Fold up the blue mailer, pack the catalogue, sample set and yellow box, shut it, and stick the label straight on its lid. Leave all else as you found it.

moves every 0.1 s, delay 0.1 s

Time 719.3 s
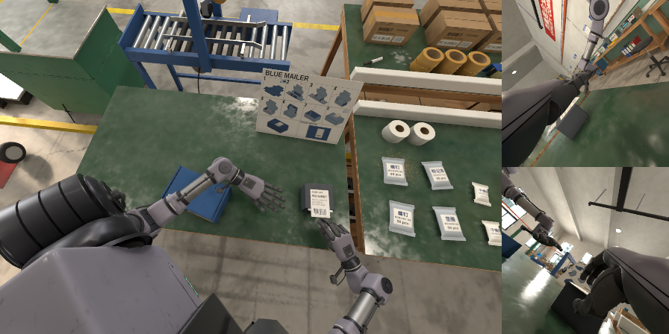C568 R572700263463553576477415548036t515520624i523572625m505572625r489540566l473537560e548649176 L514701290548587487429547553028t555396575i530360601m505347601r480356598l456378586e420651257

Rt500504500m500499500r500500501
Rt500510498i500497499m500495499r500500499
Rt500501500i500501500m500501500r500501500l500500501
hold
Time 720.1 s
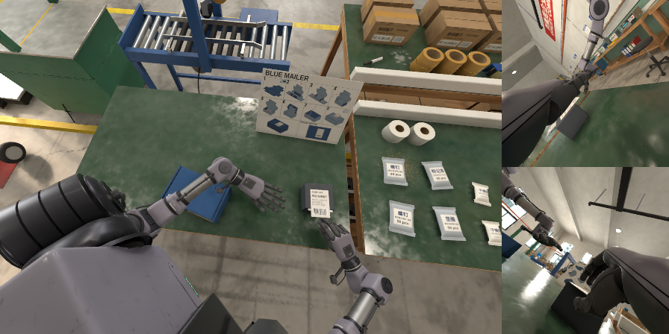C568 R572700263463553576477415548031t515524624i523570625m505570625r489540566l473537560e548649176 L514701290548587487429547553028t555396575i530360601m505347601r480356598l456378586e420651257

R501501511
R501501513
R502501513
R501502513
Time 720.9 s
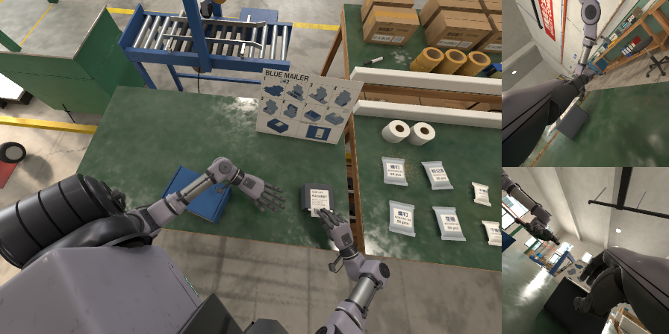C568 R573701273463553576477415548031t515524624i523570625m505570625r489540566l473537560e551646186 L514701290548587487429547553028t555396575i530360601m505347601r480356598l456378586e420651257

hold
hold
Rt500501500i500499500m500498500
Rt500505500i500496500m500495500
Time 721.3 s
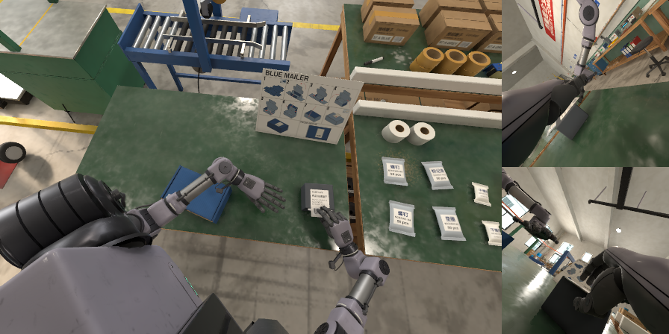C568 R573701275463553576477415548031t515524624i523570625m505570625r489540566l473537560e552645188 L514701290548587487429547553028t555396575i530360601m505347601r480356598l456378586e420651257

Rm500495500
Rt500504500i500496500m500495500
Rt500504500i500496500m500495500
Ri500496500m500495500
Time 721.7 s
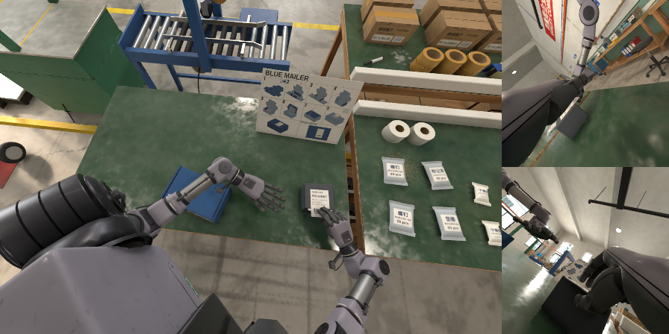C568 R573701275463553576477415548021t515529624i522565625m505564625r489540566l473537560e552645188 L514701290548587487429547553028t555396575i530360601m505347601r480356598l456378586e420651257

Rt500503500i500496500m500495500
Rt500504500i500496500m500495500
Ri500496500m500495500
Rt500504500i500496500m500494500
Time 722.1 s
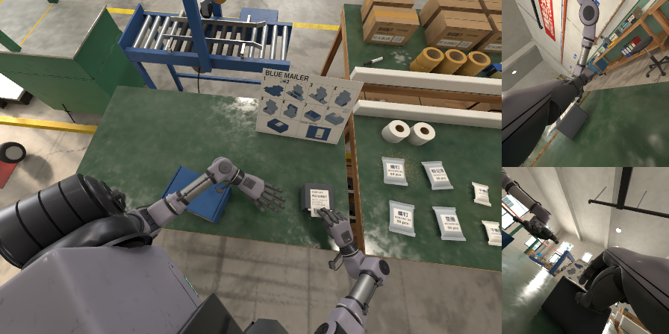C568 R573701275463553576477415548012t515532624i522561625m505559626r489540566l473537560e552645188 L514701290548587487429547553028t555396575i530360601m505347601r480356598l456378586e420651257

Rt500504500i500496500m500499499
Rt500504500i500496500m500500499
Rt500504500i500495500
Rt500504500i500500499
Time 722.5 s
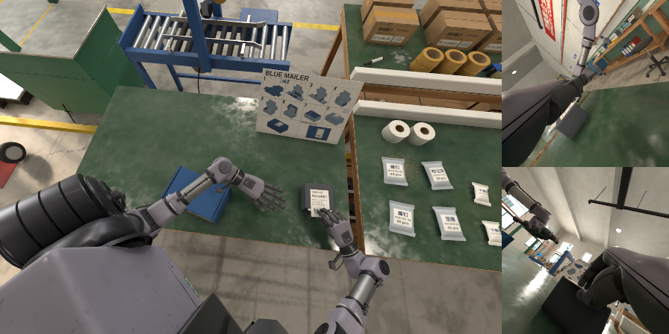C568 R573701275463553576477415548005t515537624i521556626m505557626r489540566l473537560e552645188 L514701290548587487429547553028t555396575i530360601m505347601r480356598l456378586e420651257

Rt500505500i500500499
Rt500503499i500496499m500498499
Rt500506498i499492499m500496498r500500498l500500498
Rt501509496i499490497m500493497r500500497l500500497
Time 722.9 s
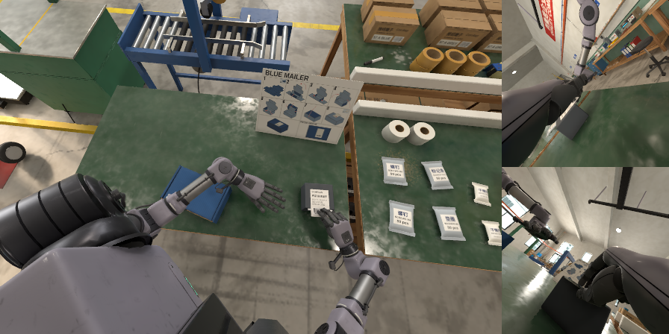C568 R573701274463553576477415548003t515539625i521557626m505558625r489540566l473537560e552645188 L514701290548587487429547553028t555396575i530360601m505347601r480356598l456378586e420651257

Rt501511496r500500497
Rt501509497i499493497m500496498r500500497l500500497
Ri499493497m500496498r500500497
Rr500500497l500500498
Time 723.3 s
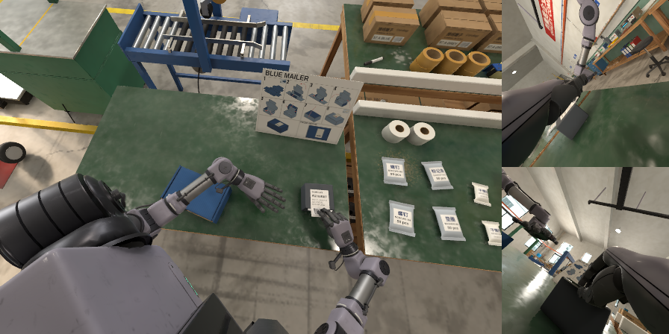C568 R573700275463553576477415547000t515542623i521555625m505556624r489540562l473537556e552645188 L514701290548587487429547553028t555396575i530360601m505347601r480356598l456378586e420651257

Rm500495498r500500497l500500498
Rr500501497l500501498
R500499497
R499495495
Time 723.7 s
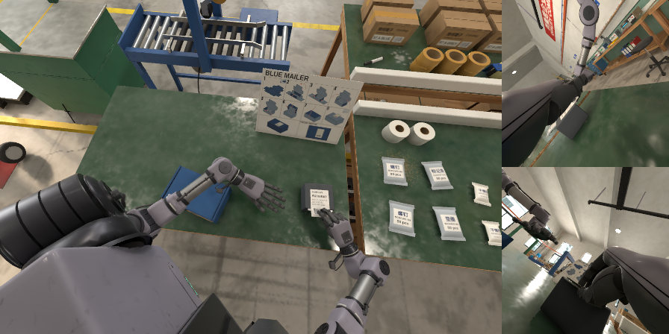C568 R573700275463553577477415547000t515541623i521555625m505555624r488541558l473538553e552645188 L514701290548587487429547553028t555396575i530360601m505347601r480356598l456378586e420651257

R499492492t501508497m500497499r500501498l500501498
R500490491
R499487492
R499483494
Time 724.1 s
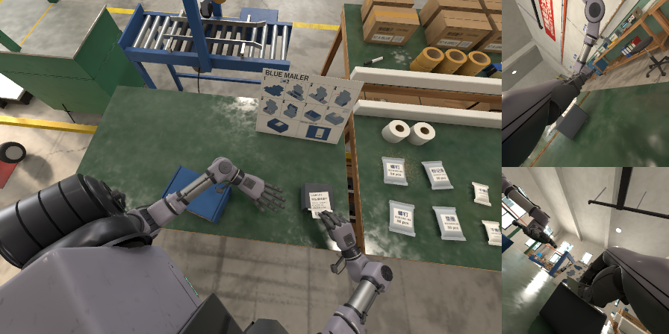C568 R573696272463553576477415548000t515542623i521553625m505554624r488542556l473539551e549648182 L514701290548587487429547553028t555396575i530360601m505347601r480356598l456378586e420651257

R499480493i500495499r500501499l500501499
R500477492
R500476492
R499474494
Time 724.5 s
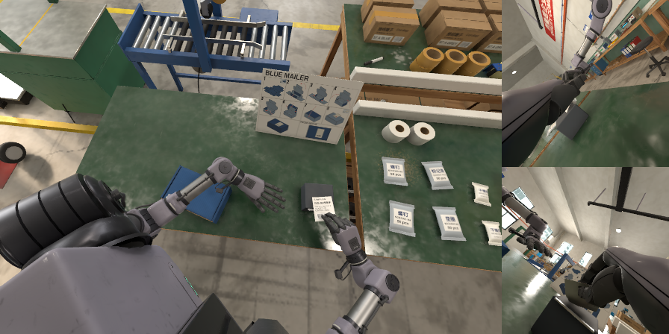C568 R573689269463554576477416548000t515542623i521553625m505554624r488543555l472540551e544650174 L514701290548587487429547553028t555396575i530360601m505347601r480356598l456378586e420651257

R499471497
R500471499
R500481500
hold
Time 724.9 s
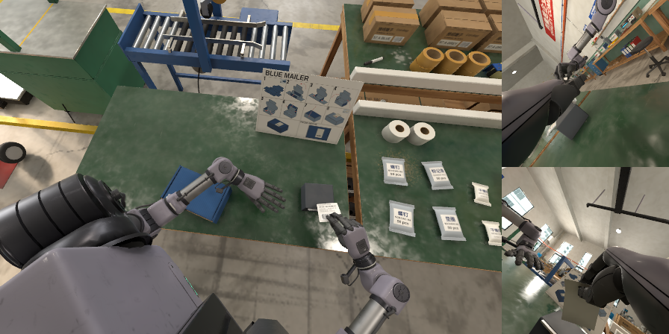C568 R573675267463554576477416548000t515542623i521553625m505554624r488543555l472540550e542650167 L514701290548587487429547553028t555396575i530360601m505347601r480356598l456378586e420651257

hold
hold
R490497504505507503500 L497499515498498503500
R481494508510514506500 L494499531496496505500
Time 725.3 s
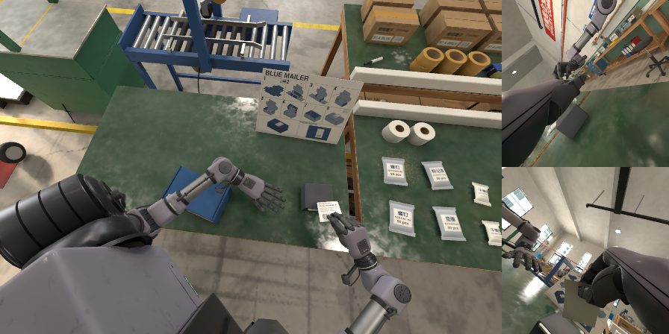C568 R572674267464552577478415547000t515542623i521553625m505554624r488543555l472540550e542650167 L514701290547587487429547552028t555396575i530360601m505347601r480356598l456378586e420651257

R475493511511517507500 L491499539496495506500
R476492511511517506500 L492499537496495506500
R478492509511517506500 L494499535495496506500
R479493509510515506500 L494499533496496506500
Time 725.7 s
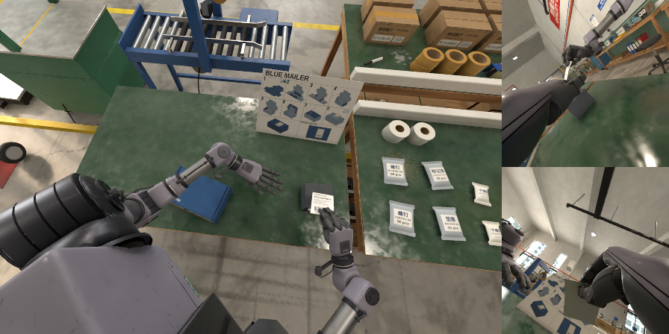C568 R563670272481536591497407536000t515542623i521553625m505554624r488543555l472540550e526653163 L511701307540590484421543544028t555396575i530360601m505347601r480356598l456378586e419649270

R487496506506509504500 L496499521498497504500
hold
R501500499 L501500499
hold
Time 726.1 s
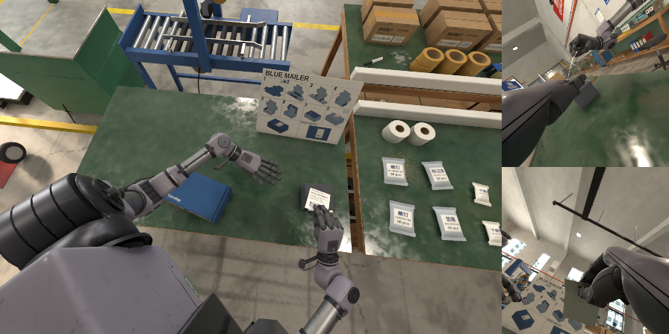C568 R559669274490528595506404529000t515542623i521553625m505554624r488543555l472540550e516653164 L509701314537591482418541540028t555396575i530360601m505347601r480356598l456378586e420647278

R499500501501500500500
hold
R500500499500500500500 L500500500
L500500501
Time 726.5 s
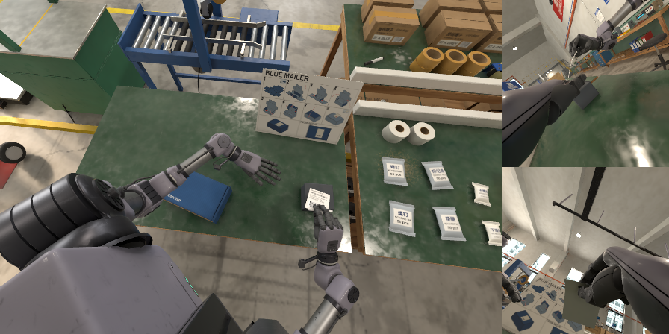C568 R558669274490527596506404528000t515542623i521553625m505554624r488543555l472540550e516653164 L509700314537591482418541540028t555396575i530360601m505347601r480356598l456378586e420647278

hold
hold
hold
B498502501
B494507502
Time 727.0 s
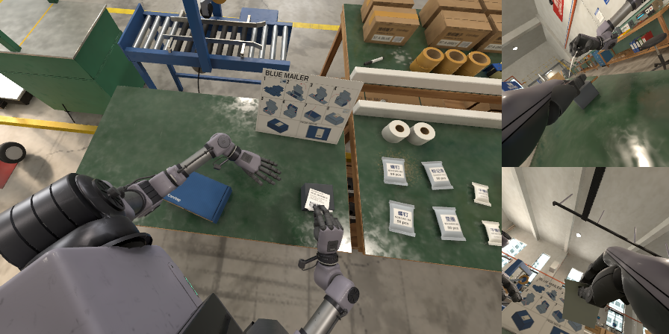C568 R559669274490528596506404528000t515542623i521553625m505554624r488543555l472540550e516653164 L509700314537591482418541540028t555396575i530360601m505347601r480356598l456378586e420647278

B487514504
B480521506
B474528509
B469534511
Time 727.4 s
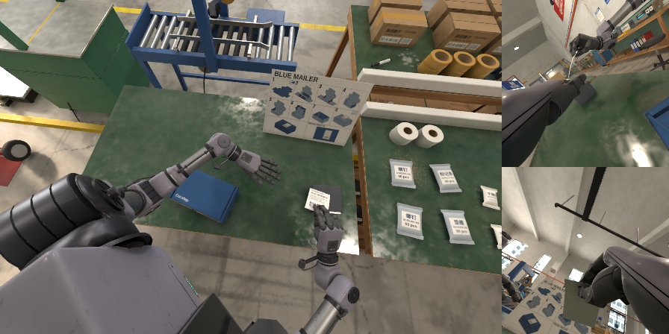C568 R559669274490528596506404528000t515542623i521553625m505554624r488543555l472540550e518653163 L509700314537591482418541540028t555396575i530360601m505347601r480356598l456378586e422647278

B464539512
B460543513
B457547514
B455548514
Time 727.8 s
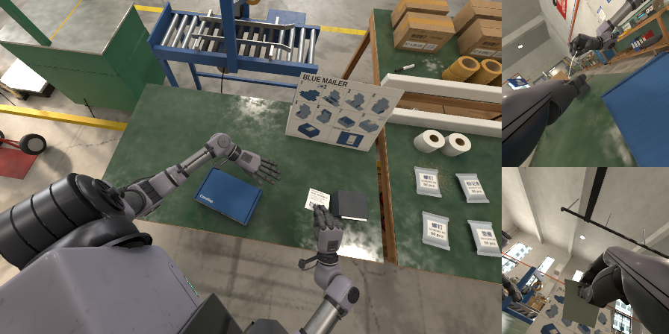C568 R559669274490528596506404528000t515542623i521553625m505554624r488543555l472540550e519653163 L509700314537591482418541540028t555396575i530360601m505347601r480356598l456378586e424647278

B455549515
B454549515
B456547514
R501500500 B458545514
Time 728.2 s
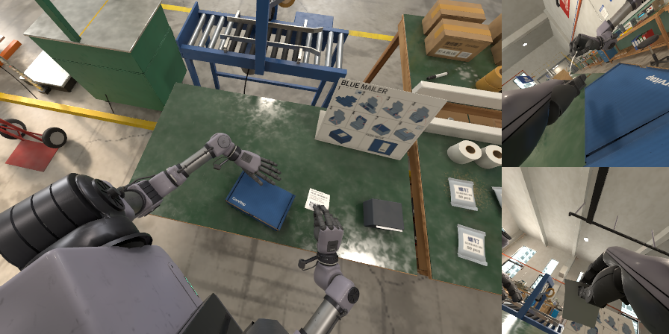C568 R558669274490528596506404528000t515542623i521553625m505554624r488543555l472540550e519653163 L509700314537591482418541540028t555396575i530360601m505347601r480356598l456378586e424647278

B461542513
L502500500 B464539512
B469533510
B475527508
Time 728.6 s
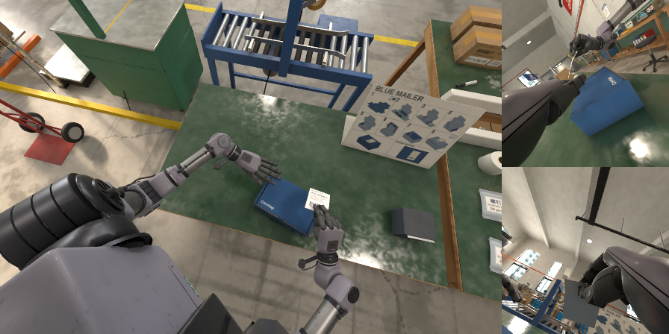C568 R558669274490528596506404528000t515542623i521553625m505554624r488543555l472540550e518653163 L508701314536591482418541540028t555396575i530360601m505347601r480356598l456378586e423647278

B481521506
B488514504
B494506502
hold
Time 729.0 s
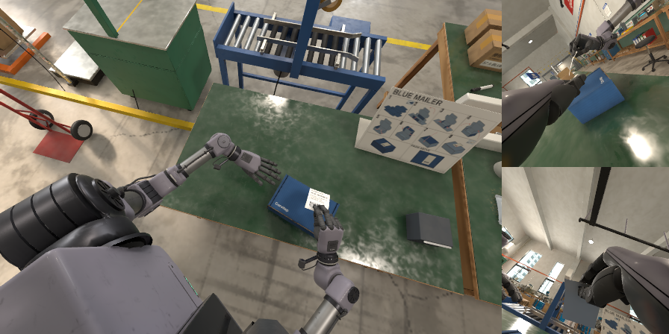C568 R558669274490528596506404528000t515542623i521553625m505554624r488543555l472540550e516653164 L508701314537591482418541540028t555396575i530360601m505347601r480356598l456378586e420647278

hold
hold
hold
hold
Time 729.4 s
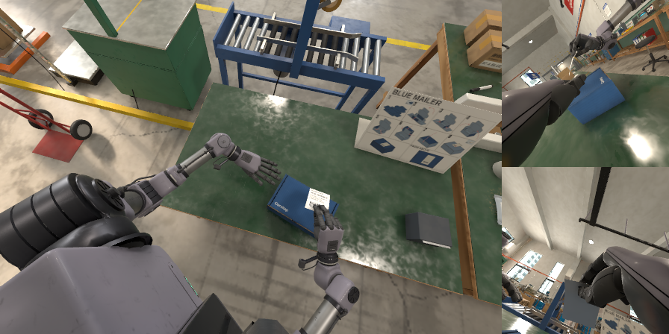C568 R559669274490528596506404528000t515542623i521553625m505554624r488543555l472540550e516653164 L509701314537591482418541540028t555396575i530360601m505347601r480356598l456378586e420647278

hold
R491513503504507503500 L501500499
R483526506509514505500
R480533505510514504500 L499500499
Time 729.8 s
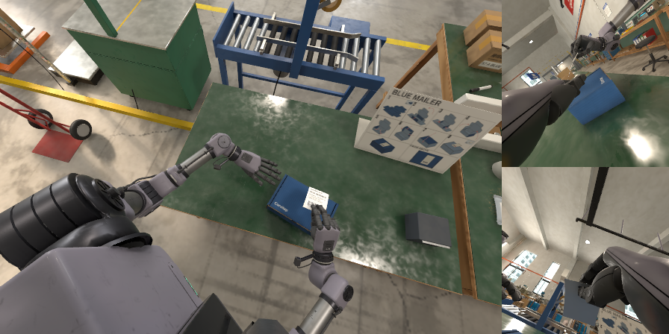C568 R556672275496523597510403524000t515542623i521553625m505554624r488543555l472540550e514653165 L509701314537591482418541540028t555396575i530360601m505347601r480356598l456378586e419647278

R486531504509510502500 L500500499
R494528501507505499500 L503500498
R498525499505501498500 L502500498500501500500
R500520498 L502500498
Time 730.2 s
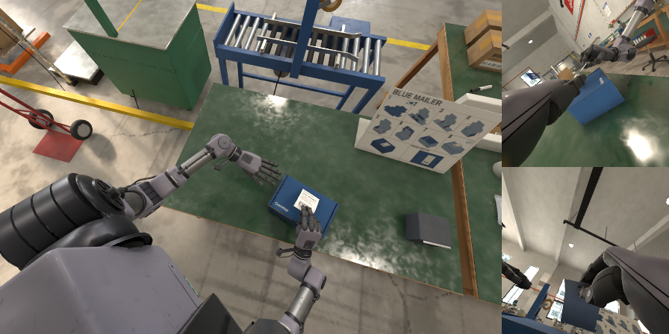C568 R552684276509512599515402510000t515542623i521553625m505554624r488543555l472540550e513654173 L509701313537591482418541540028t555396575i530360601m505347601r480356598l456378586e420647277

R500516499500500499500
R499509500 L500500499
hold
R500501500
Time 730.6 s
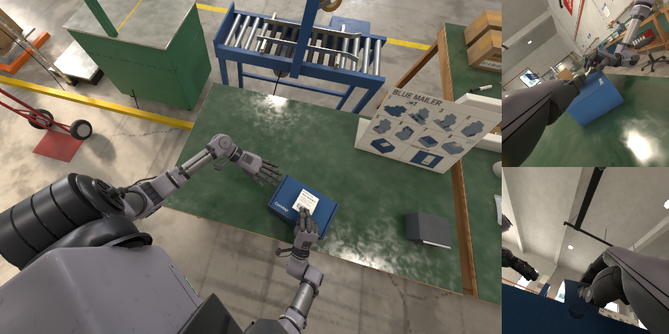C568 R552690276509509599513401508000t515542623i521553625m505554624r488543555l472540550e520654178 L510701313536591482418541541028t555396575i530360601m505347601r480356598l456378586e420648277

hold
hold
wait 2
L501500500
hold
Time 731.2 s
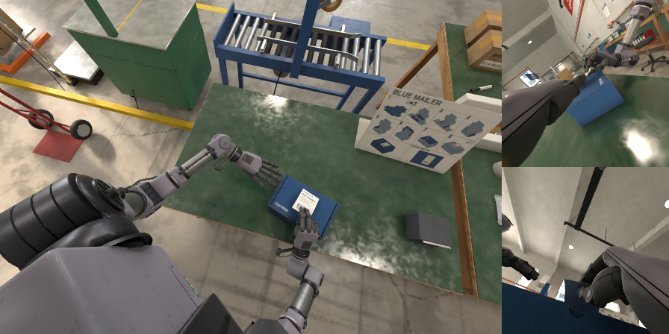C568 R552691276509510599513401509000t515542623i521553625m505554624r488543555l472540550e520654178 L510701313536591482418541541028t555396575i530360601m505347601r480356598l456378586e420648277

L501500500
hold
Ri500494498m500496499
hold
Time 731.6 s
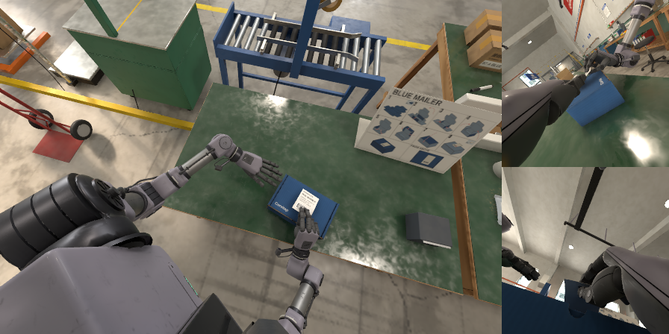C568 R552691276509510599513401509000t515542623i521553625m505554624r488543555l472540550e520654178 L510701313536591482418541541028t555396575i530360601m505347601r480356598l456378586e421648277

R499498500 L511502497499502500500
R499495500 L530506492498505500500
R499495500500499500500 L544509488498507500500
R499498501500498500500 L547509487497508500500
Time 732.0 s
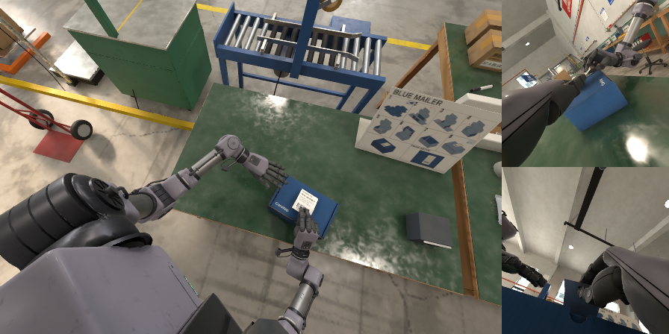C568 R551689276509510599513401509000t515541623i521553625m505553625r488543555l472540550e519654177 L519703310536591478420542544028t555396575i530360601m505347601r480356598l456378586e429650276

R498501502500498500500 L545509488497508500500
R498504502 L547509489498508500500
R500504500500499500500 L537507491498506500500
L518503495499503500500
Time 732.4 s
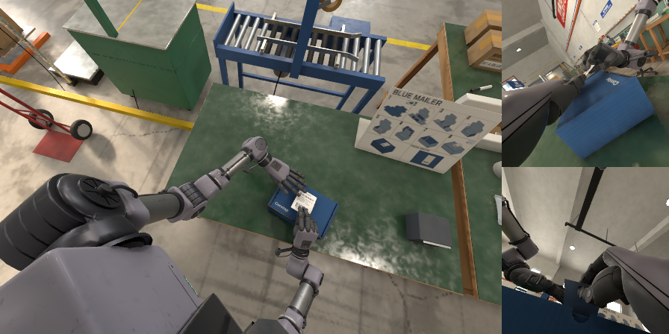C568 R550690276507510599513401509000t515541623i521553625m505553625r488543555l472540550e519654178 L539707305533590470426544551028t555396575i530360601m505347601r480356598l456378586e454650277

L501501499
hold
hold
R501500501 L501505500
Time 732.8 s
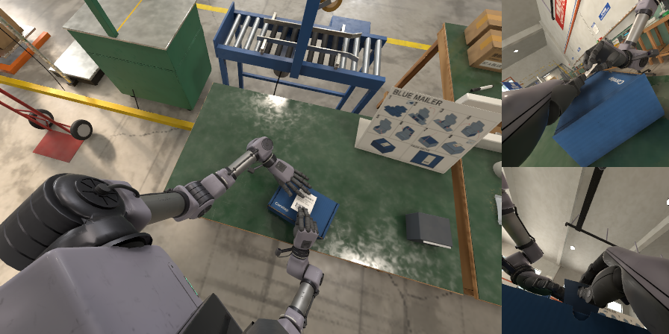C568 R550690276506510599513401509000t515541623i521553625m505553625r488543555l472540550e520654178 L541707304532590469427544552028t555396575i530360601m505347601r480356598l456378586e459649278

L500511500
L500514500
R501501501 L500514500
L500513500
